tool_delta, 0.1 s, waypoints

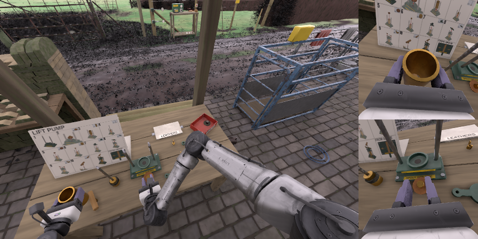R -161 688 204, -38 36 85, 91 0 41, 31. L -452 604 120, -31 32 90, 95 0 32, 58. Base. Camera 1521, 0 74 67, 100 0 0

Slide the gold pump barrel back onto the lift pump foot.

R494500514500499500500 L502499500499500501490 B500500500
